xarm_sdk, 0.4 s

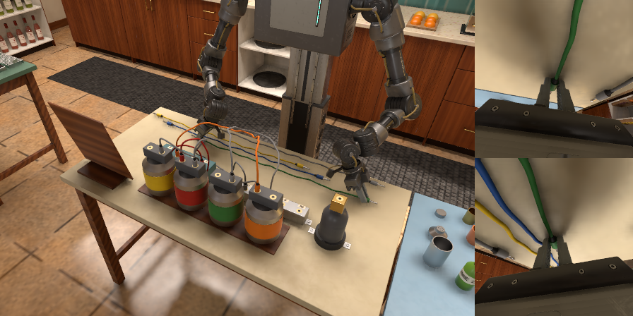R 339 -328 17, -4 -50 -86, 100 -7 0, 14. L 350 419 17, 0 51 -86, -100 0 0, 14. Base. Camera 1361 451 935, -67 -38 -63, -50 87 0
right.set_servo_cartesian([339.4, -328.5, 16.7, -179.8, 30.2, 86.3])
right.set_gripper_position(109)
left.set_servo_cartesian([350.5, 418.5, 17.1, 179.9, 31.0, -89.9])
left.set_gripper_position(109)
base.move(0.0, 0.0, 0.0)

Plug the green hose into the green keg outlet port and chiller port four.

right.set_servo_cartesian([342.1, -326.9, 78.5, -189.3, 24.7, 84.9])
right.set_gripper_position(2)
left.set_servo_cartesian([352.8, 417.9, 77.9, 186.7, 28.3, -85.5])
left.set_gripper_position(0)
